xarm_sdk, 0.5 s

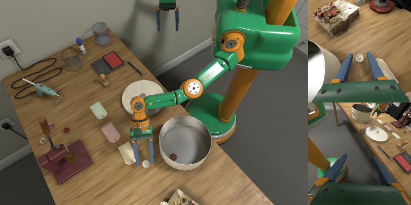R 347 -60 126, -14 80 -58, 97 24 10, 80. L 353 588 32, -19 67 -71, 96 26 0, 44. Camera 256 797 838, 11 -51 -86, -99 -16 -3
right.set_servo_cartesian([346.9, -60.0, 125.8, 170.6, -53.7, 111.5])
right.set_gripper_position(850)
left.set_servo_cartesian([353.1, 587.8, 32.4, -179.9, -44.4, 105.2])
left.set_gripper_position(471)

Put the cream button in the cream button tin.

right.set_servo_cartesian([346.6, -60.7, 125.8, 170.5, -53.7, 111.6])
left.set_servo_cartesian([353.4, 586.5, 12.3, -180.0, -44.1, 105.2])
